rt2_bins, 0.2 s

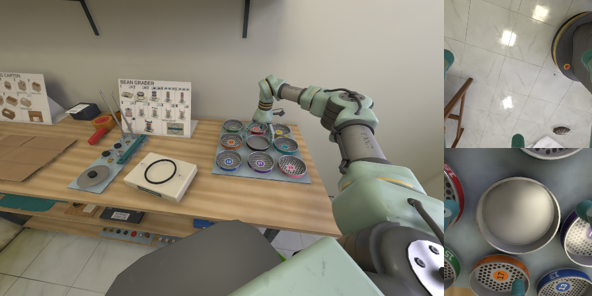R 575 -444 83, 0 0 -100, -70 72 0, 136, tips 0 -77 147, 65 38 146, -65 38 146. L 282 518 214, 0 1 -100, 30 -95 -1, 142, tips 0 82 147, 71 -41 147, -71 -41 147. Base. Head -23 43. Camera 101 -33 544, 67 -29 -68, -40 -92 0

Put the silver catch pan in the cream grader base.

0 129 126 120 128 128 128 11 128 128 128 128 128 128 128 128 128 128 128 128 128 128 128 0 128 128 128 128 128 128 128 128 128 128 128 128 128 128
